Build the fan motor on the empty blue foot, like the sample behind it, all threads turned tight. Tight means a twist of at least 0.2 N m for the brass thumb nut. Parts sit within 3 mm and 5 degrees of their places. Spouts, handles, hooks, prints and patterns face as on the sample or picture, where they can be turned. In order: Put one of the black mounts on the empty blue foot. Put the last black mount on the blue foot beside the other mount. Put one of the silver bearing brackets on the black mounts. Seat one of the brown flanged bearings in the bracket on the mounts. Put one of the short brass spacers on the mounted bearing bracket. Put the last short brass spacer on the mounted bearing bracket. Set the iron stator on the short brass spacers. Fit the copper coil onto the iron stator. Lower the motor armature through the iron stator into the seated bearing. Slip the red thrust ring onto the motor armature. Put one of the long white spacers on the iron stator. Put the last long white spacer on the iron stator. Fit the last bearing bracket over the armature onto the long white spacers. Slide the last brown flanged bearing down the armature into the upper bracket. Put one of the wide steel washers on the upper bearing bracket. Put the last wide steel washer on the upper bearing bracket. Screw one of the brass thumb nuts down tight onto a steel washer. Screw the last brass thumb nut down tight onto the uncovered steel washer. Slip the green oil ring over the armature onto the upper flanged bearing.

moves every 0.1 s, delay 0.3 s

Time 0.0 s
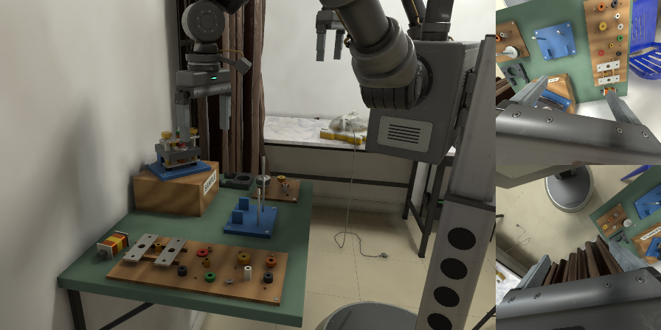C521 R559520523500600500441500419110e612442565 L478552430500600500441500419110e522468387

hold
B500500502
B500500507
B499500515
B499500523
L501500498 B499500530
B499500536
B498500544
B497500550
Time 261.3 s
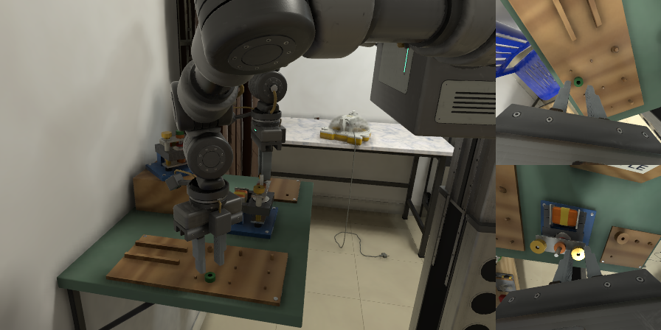C521 R510584450500600500480500598022e504487504 L483602385500600500578500562028e500496338

R500500500500557500500
R500500500500557500500e500502500
R500500500500557500500e500497500
R500500500500557500500e500495499
R500500500500557500500
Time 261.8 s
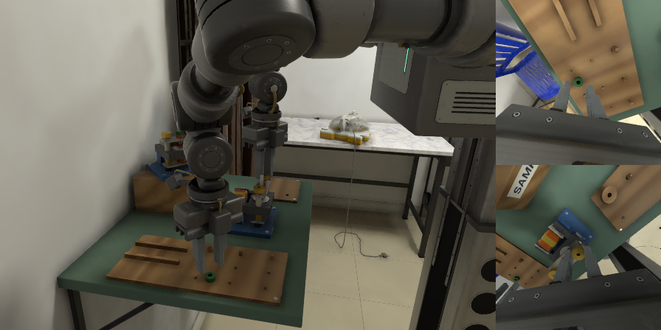C521 R510584450500600500577500564022e504489505 L483602385500600500578500562028e500496338

R500500500500558500500e499504503
R500500500500558500500e500497500
R500500500500558500500
R500500500500557500500e500502501
R500500500500554500500
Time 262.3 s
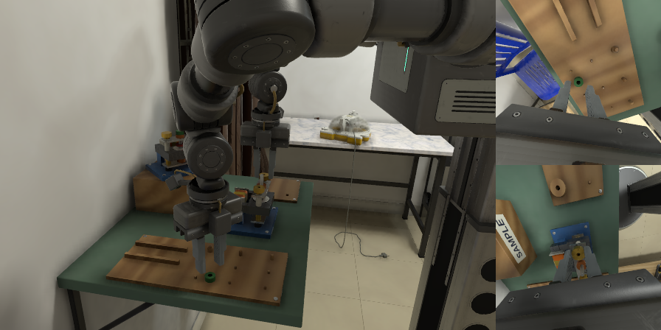C521 R510584450500600500596500473022e504490505 L483602385500600500578500562028e500496338

R500500500500535500500
R500500500500515500500
hold
hold
R500500500500477500510
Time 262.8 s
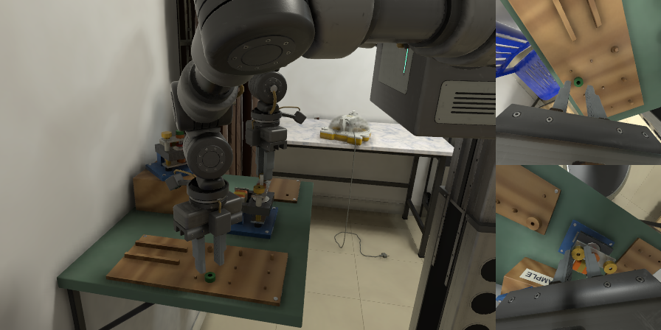C521 R510584450500600500548500412022e504491505 L483602385500600500578500562028e500496338

R500500500500454500508
R500500500500439500500e501489496
R500500500500438500500
R500499501500439500500
R501500501500439500500e502488495
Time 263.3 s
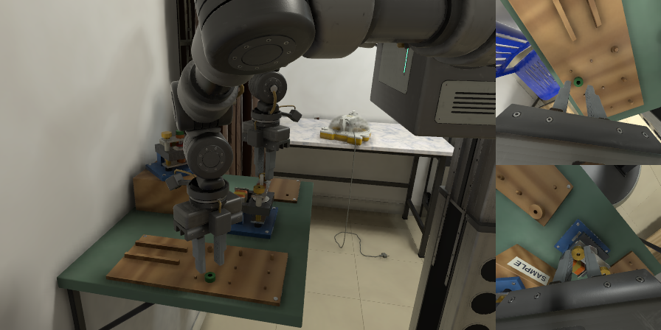C521 R510584450500600500577500436029e504490505 L483602385500600500578500562028e500496338

R500499500500438500500
R500500500500438500500
R500499500500438500500
R501500500500439500500e502489495
R500500500500438500500
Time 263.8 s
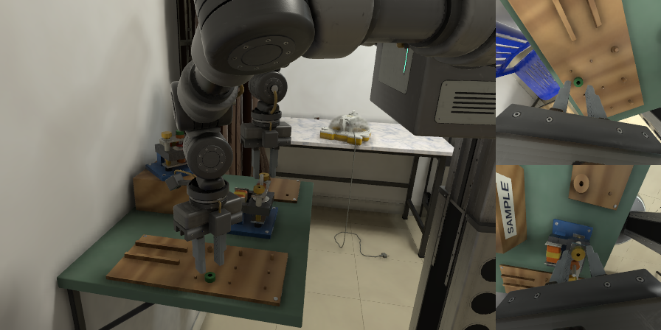C521 R510584451500600500594500535030e505484503 L483602385500600500578500562028e500496338

R500500500500439500500
R500500500500438500500e503488493
R500499500500438500500
R500499501500439500500
R501500500500438500500e504488492
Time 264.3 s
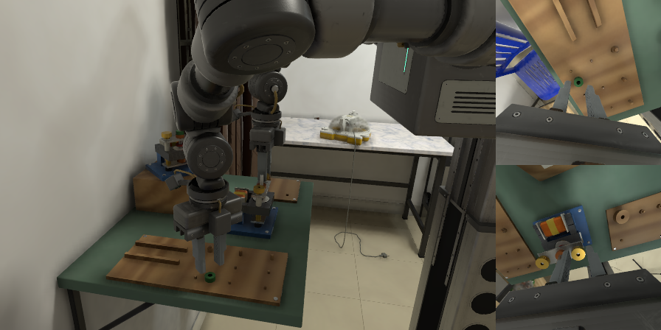C521 R510584450500600500517500599030e505479500 L483602385500600500578500562028e500496338

R501500500500438500500
R500500500500438500500e502494496
R500499500500439500500e500500501
R500500500500439500500
R500500501500438500500e499503502
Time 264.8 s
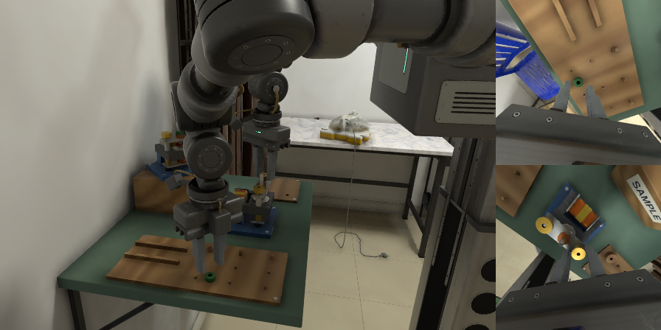C521 R510584450500600500423500564030e507473496 L483602385500600500578500562028e500496338

R500500501500438500500
R500500500500438500500
R500500500500438500500e500500500
R500500500500439500500
R500500500500438499500
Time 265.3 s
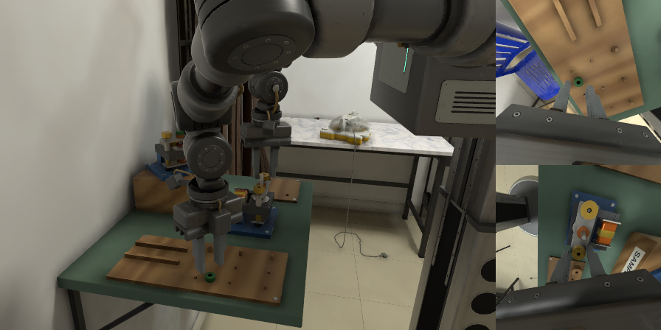C521 R510584451500600500406500465030e507473497 L483602385500600500578500562028e500496338

R500500501501439500500
R501500499500442500500
R501500499500461500500
R500499500
hold
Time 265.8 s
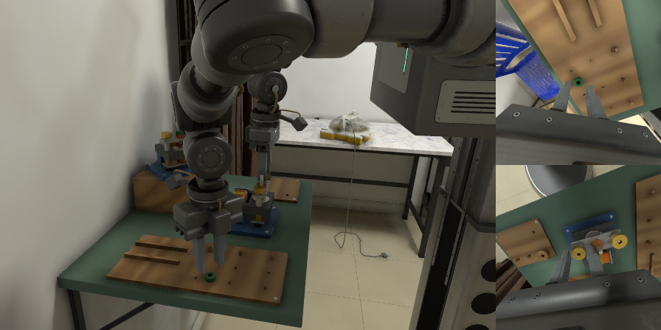C521 R510584451500600500482500402030e508471495 L483602385500600500578500562028e500496338

R499500501500500500484
hold
hold
hold
R500501501500504500500
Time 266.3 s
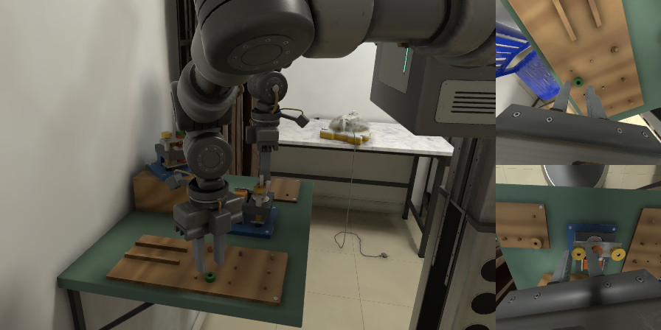C521 R510584450500600500507500400023e509470494 L483602385500600500578500562028e500496338

R500501501500524500500
R500501500500545500490
R500501500500558500500
R500501500500562500500e497509505
R500501500500563500500
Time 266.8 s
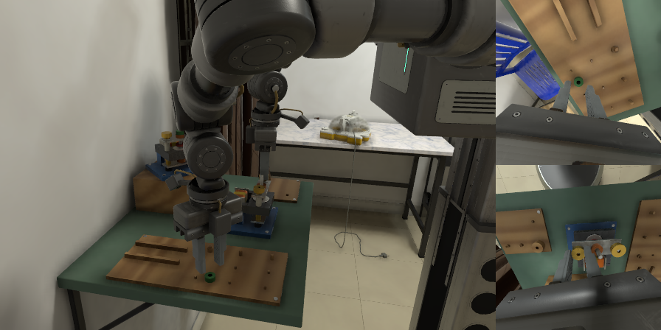C521 R510584450500600500487500401022e508470494 L483602385500600500578500562028e500496338

R500501500500562500500
R500501500500563500500
R500501500500562500500
R500501500500563500500
R500501500500562500500
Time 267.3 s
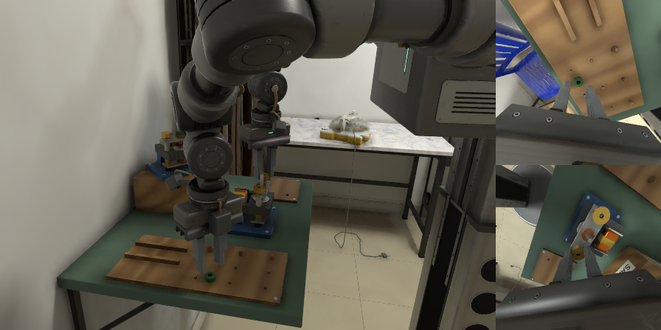C521 R510584450500600500409500459022e507475498 L483602385500600500578500562028e500496338

R500500500500562500500e498510505
R500500500500562500500
R500500500500562500500
R500500500500562500500
R500500500500562500500e498511505
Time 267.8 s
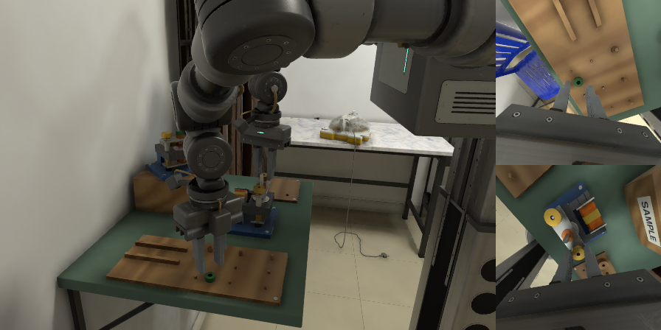C521 R510584450500600500414500550022e505481502 L483602385500600500578500562028e500496338

R500500500500561500500
R500500500500562500500
R500500500500562500500e499509503
R500500500500562500500
R500500500500561500500e500498500
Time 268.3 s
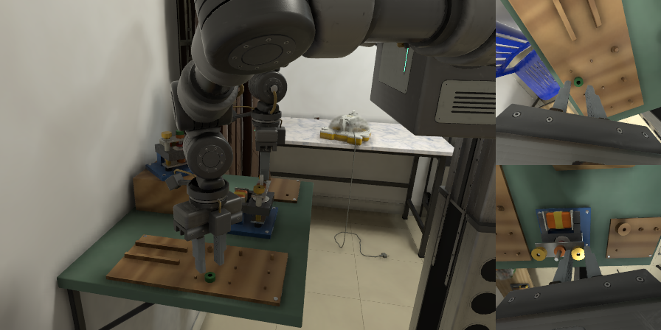C521 R510584450500600500500500600022e504487504 L483602385500600500578500562028e500496338

R500500501500561500500e501497498
R500500501500561500500
R500500501500562500500e500500501
R500500501500562500500e500498499
R500500501500562500500
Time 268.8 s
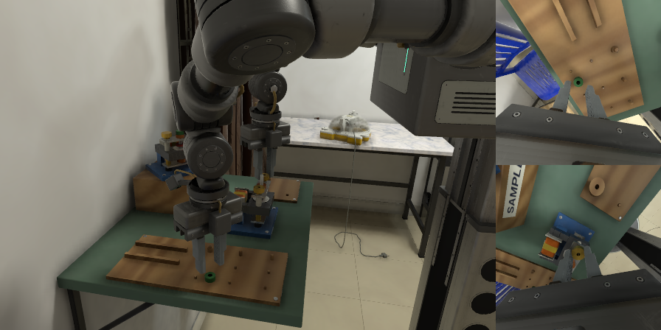C521 R510584450500600500586500550022e504489505 L483602385500600500578500562028e500496338

R500500501500562500500e500507501
R500500501500561500500
R501500501500558500500e500502501
R501500501500539500500
hold
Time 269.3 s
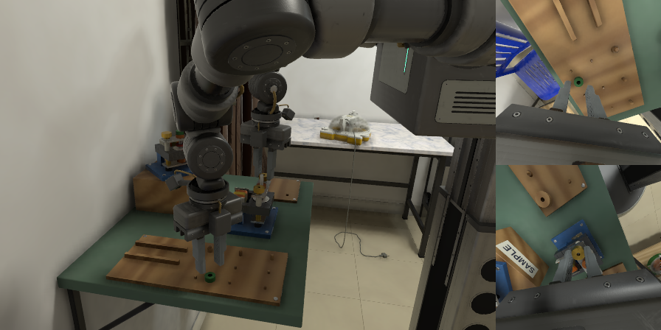C521 R510584450500600500581500442022e504490505 L483602385500600500578500562028e500496338

R501500500500503500500
hold
hold
R501500501500477500510
R501500501500453500508e501491497
R501500501500439500500
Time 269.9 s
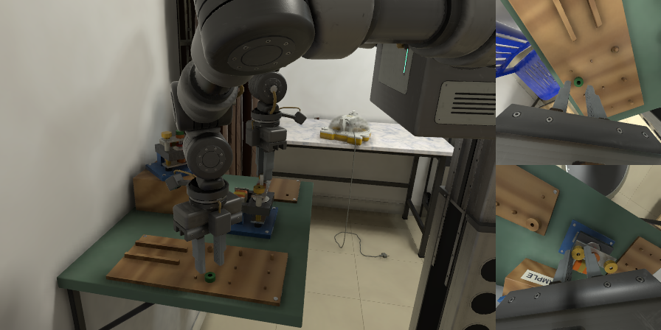C521 R510584450500600500548500412022e504491506 L483602385500600500578500562028e500496338

R500499500500438500500
R500500500500439500500e501489496
R499500500500438500500
R499500499500439500500
R500500499500439500500e502488494
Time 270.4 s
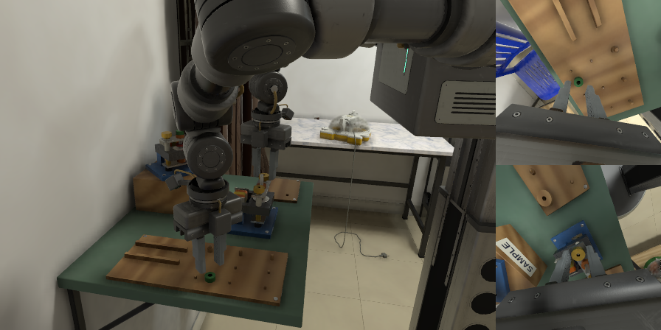C521 R510584451500600500593500464030e504488505 L483602385500600500578500562028e500496338

R501499500500439500500
R500499500500438500500
R500500500500438500500e503487493
R500500500500438500500
R501500501500439500500
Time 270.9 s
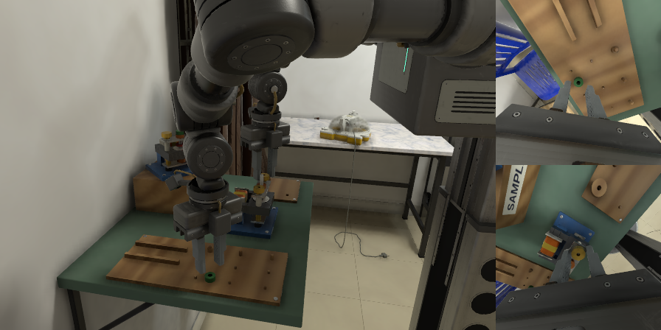C521 R510585450500600500584500554030e505482502 L483602385500600500578500562028e500496338

R500499501500439500500
R500500500500439500500e503489494
R500500500500438500500
R501500500500438500500
R500499500500439500500
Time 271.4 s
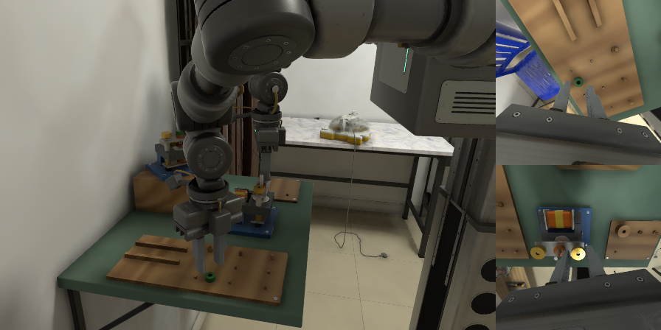C521 R510584450500600500486500599030e506477499 L483602385500600500578500562028e500496338

R500499500500439500500e501498498
R500500501500438500500
R500500500500438499500e499503502
R500500500500438500500
R500500499500438500500e500500500
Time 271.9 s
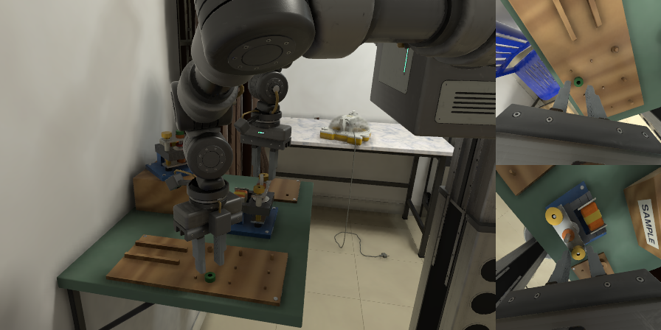C521 R510584450500600500407499537030e508473496 L483602385500600500578500562028e500496338

R500500501500439500500e499502502
R500500500500439499500
R500500501500438500500
R500500501500438500500
R501499500500442500500
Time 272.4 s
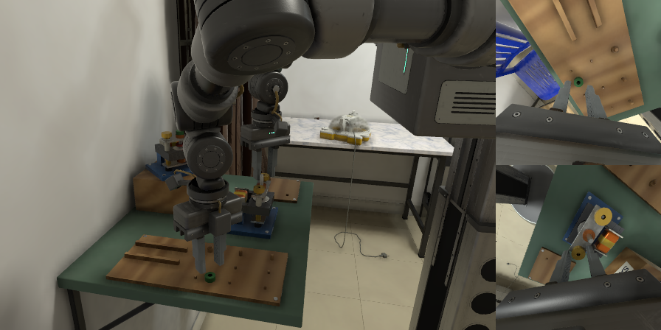C521 R510584450500600500421500438030e507473496 L483602385500600500578500562028e500496338

R501499499500461500500
R500500500500483500500
hold
R499500501500500500484
R500500500
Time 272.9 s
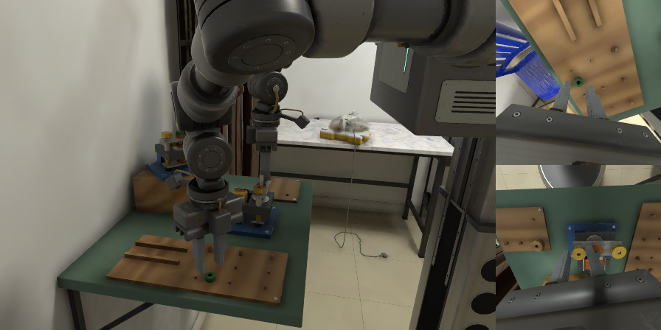C521 R510584450500600500504500400030e509470494 L483602385500600500578500562028e500496338

hold
hold
R501501501500504500500
R501501501500524500500
R501501500500545500500
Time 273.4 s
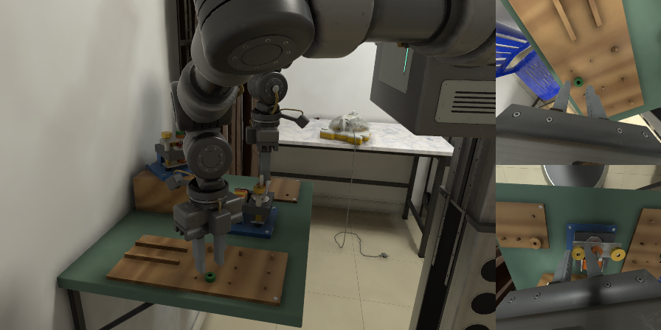C521 R510584450500600500507500400023e509470494 L483602385500600500578500562028e500496338

R501501500500559500500
R501501500500562500500e496510508
R501501500500563500500
R501501500500562500500
R500501500500562500500
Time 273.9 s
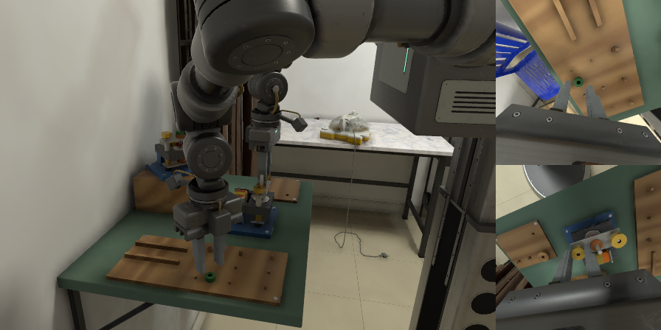C521 R510584450500600500460500409023e507472496 L483602385500600500578500562028e500496338

R500500500499562500500e497511507
R500500500499563500500
R500500500500563500500
R500500500500562500500
R500500500500562500500e498510505
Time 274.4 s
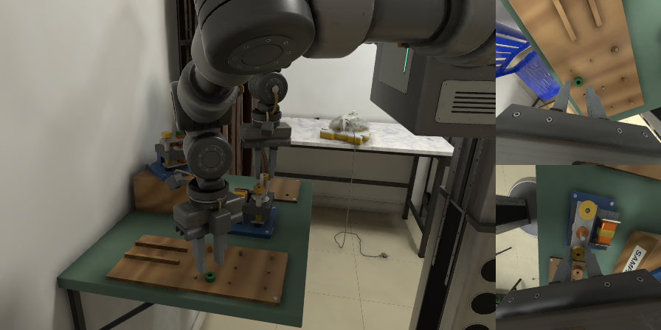C521 R510584450500600500401500489023e506478499 L483602385500600500578500562028e500496338

R500500500500561500500
R500500500500561500500
R500500500500562500500
R500500500500562500500e498510506
R501500501500561500500
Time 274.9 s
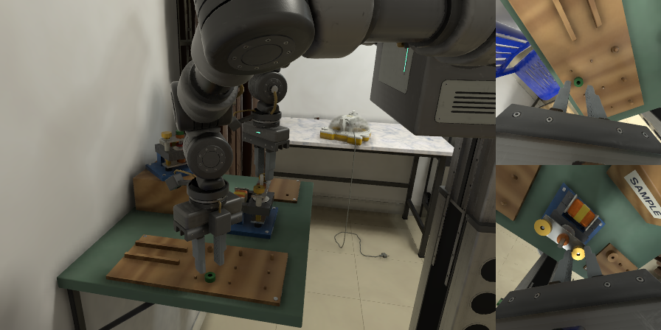C521 R510584450500600500442500581023e505483502 L483602385500600500578500562028e500496338

R501500500500561500500
R501500500500562500500
R501500500500562500500e500502500
R501500500500561500500e501495497
R501500500500562500500
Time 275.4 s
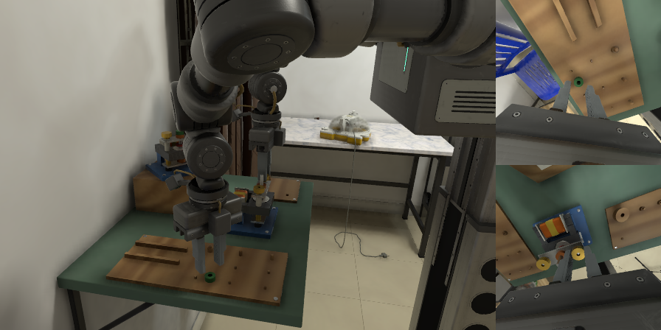C521 R510584450500600500541500591022e504489505 L483602385500600500578500562028e500496338

R500500500500562500500e500503500
R500500500500562500500e500499499
R500500500500561500500e500497499
R500500500500562500500
R500500500500561500500
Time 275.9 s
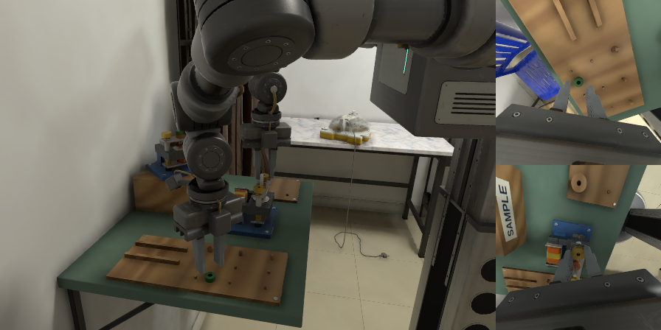C521 R510585450500600500600500510022e504490505 L483602385500600500578500562028e500496338

R500500500500557500500e500506501
R500500500500539500500
hold
hold
hold
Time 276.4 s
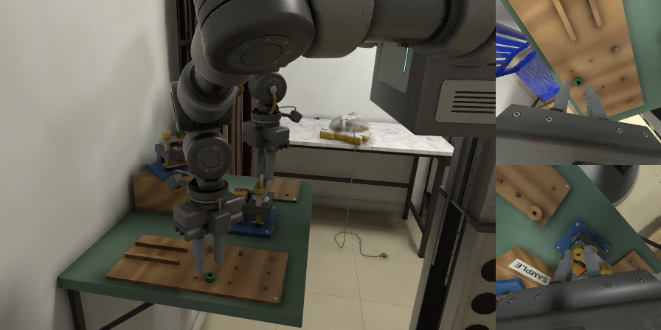C521 R510585450500600500561500421022e504492506 L483602385500600500578500562028e500496338

R500500500500478500510e500493499
R500500500500457500508
R500500500500444500500
R500500500500443500500e501490496
R500500501500442500500
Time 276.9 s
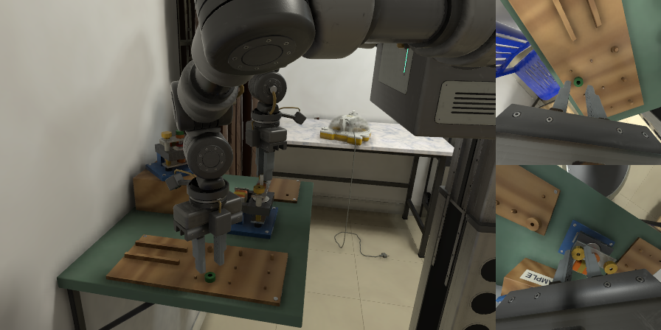C521 R510585450500600500554500416022e504491505 L483602385500600500578500562028e500496338

R501500501500442500500
R501500500500443500500e502487494
R500499500500442500500
R500499500500443500500
R500499500500443500500
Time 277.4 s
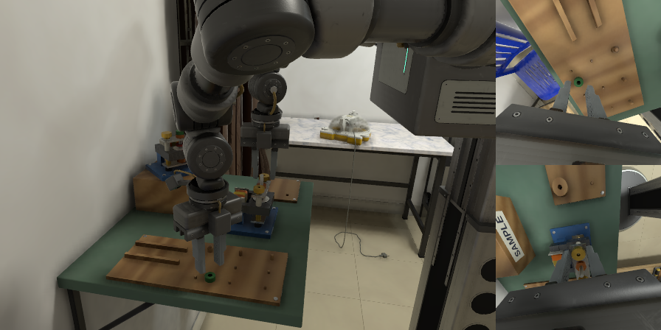C521 R510585451500600500600500497030e504486504 L483602385500600500578500562028e500496338

R500500500500443500500
R500500500500442500500e502488495
R500500500500443500500
R500500500500443500500
R500500500500443500500e503489494
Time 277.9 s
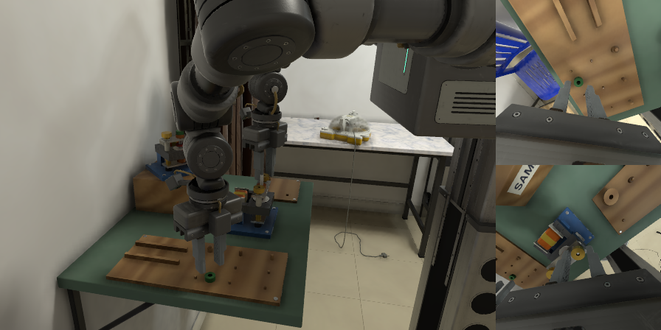C521 R510585450500600500559500581030e505481501 L483602385500600500578500562028e500496338

R500500500500443500500
R500500501500443500500
R501499500500443500500e504489493
R501500500500442499500e502494497
R500499500500442500500e500499501
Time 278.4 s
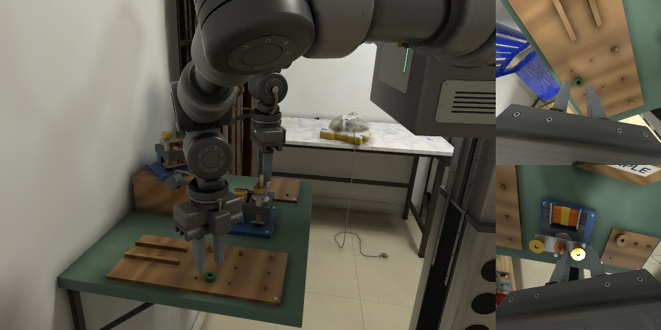C521 R510585450500600500467500594030e506476498 L483602385500600500578500562028e500496338

R500500500500443500500
R500500501500444500500e500500500
R500500500500443500500e500500500
R500500500500443500500
R500500500500443500500e500500500
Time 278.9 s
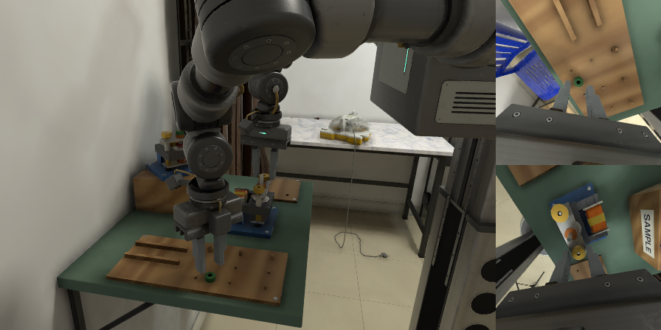C521 R510584450500600500403500526030e507473496 L483602385500600500578500562028e500496338

R500500501500443500500e500502500
R500500500500443499500
R500500501500446500500
R500500500500464500500
R501499500500484500500
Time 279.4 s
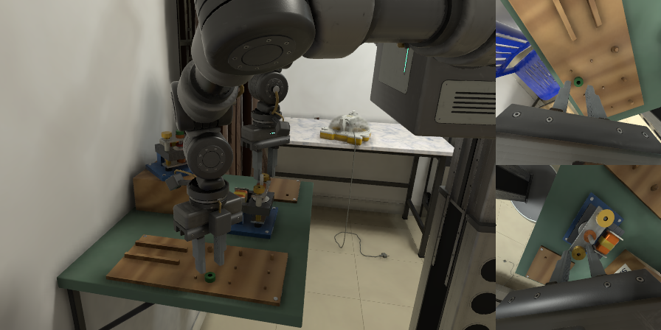C521 R510585450500600500424500435030e507473496 L483602385500600500578500562028e500496338

hold
R500500500500500500484
hold
R500501500
hold
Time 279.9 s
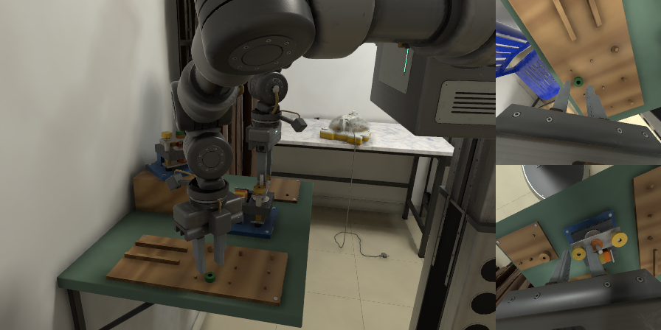C521 R510584451500600500466500406030e508471495 L483602385500600500578500562028e500496338

R500501500500504500500
R500501500500522500500
R501501500500542500500
R501501500500554500500
R501501500500558500500
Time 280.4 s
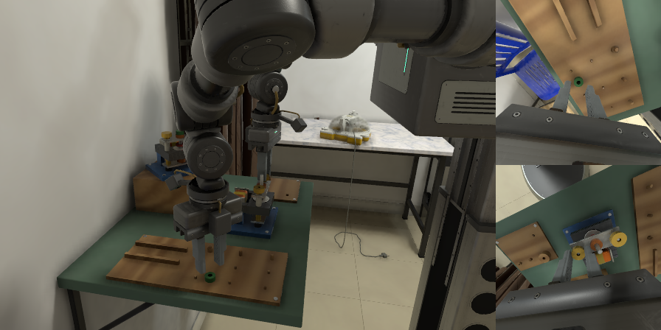C521 R510585450500600500466500406024e508472495 L483602385500600500578500562028e500496338

R500501500500558500500
R500501500500558500500e497510506
R500501500500558500500
R500501500500557500500
R500501500500558500500
